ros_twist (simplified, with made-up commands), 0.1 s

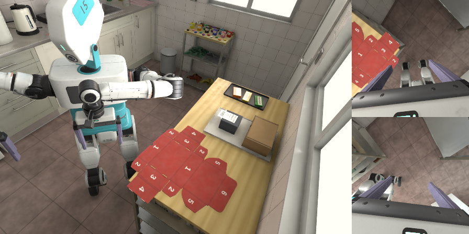R 360 -359 255, 0 0 -100, 0 -100 0, 128. L 372 22 272, 0 0 -100, 0 -100 0, 128. Base. Camera 936 110 932, -68 26 -69, 28 96 8

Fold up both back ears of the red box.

right_twist: {linear: {x: 0.002, y: 0.000, z: 0.004}, angular: {x: 0.00, y: 0.00, z: 0.00}}
right_gripper: {position: 0.128}
left_twist: {linear: {x: 0.000, y: 0.000, z: 0.000}, angular: {x: 0.00, y: 0.00, z: 0.00}}
left_gripper: {position: 0.128}
cmd_vel: {linear: {x: 0.000, y: 0.000}, angular: {z: 0.62}}
